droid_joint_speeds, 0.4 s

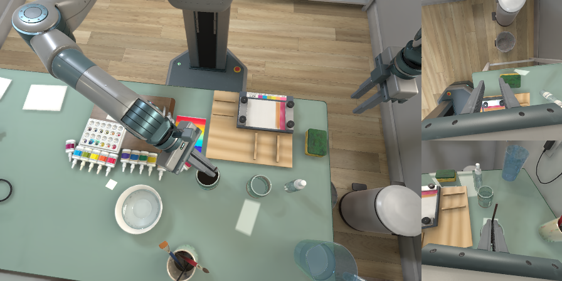R joints 96 13 -97 75 -76 47 -13, 746 126 135, 22 59 -78, 94 -34 1, 5. L joints 132 77 -122 103 -79 97 -64, 496 544 177, 0 0 -100, 100 4 0, 40. Torso joints 556. Base. Camera 863 145 770, -31 -5 -95, -12 99 -1

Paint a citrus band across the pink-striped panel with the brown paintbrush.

[-0.02, -0.02, 0.07, -0.18, 0.09, 0.10, -0.18, 1.00, 0.00, 0.00, 0.00, 0.00, 0.00, 0.00, 0.00, 0.69, 0.000, 0.000, 0.000, 0.000]
